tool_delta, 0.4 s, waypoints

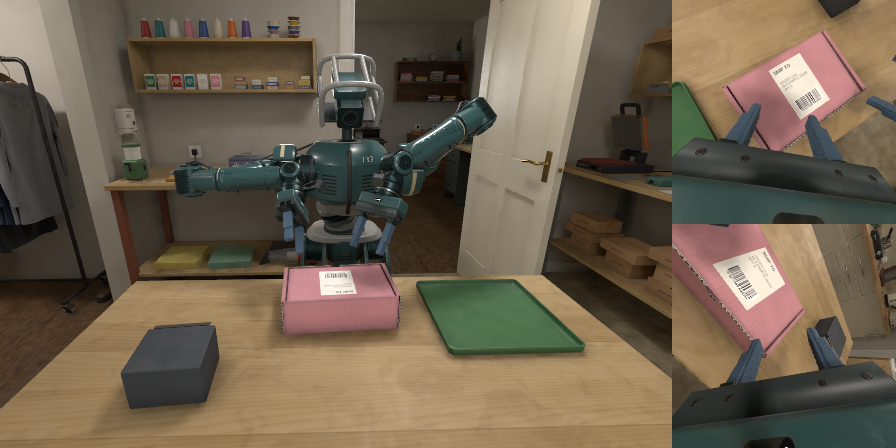R -100 318 766, 9 62 -78, -26 -74 -62, 62. L 72 313 735, -36 83 -43, -76 0 65, 64. Base. Camera 1303, 0 33 94, 100 0 0

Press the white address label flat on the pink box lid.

R476523500516499532508 L456441441514503479506 B500500500
